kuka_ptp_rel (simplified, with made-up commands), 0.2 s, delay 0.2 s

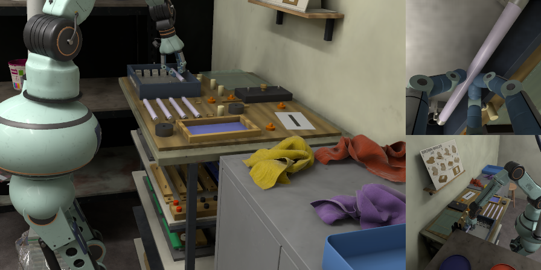R joints -42 34 101 -27 32 64, 446 339 61, 28 0 -96, 96 -1 28, 6, tips 0 -19 146, 5 5 146, -5 5 146. Torso joints 315. Base. Camera -3 -1356 495, 29 88 -37, 95 -30 3

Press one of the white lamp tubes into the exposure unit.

PTP_REL {A1 0.06, A2 1.03, A3 -0.43, A4 -0.41, A5 -0.47, A6 0.41}
GRIP(25.0)
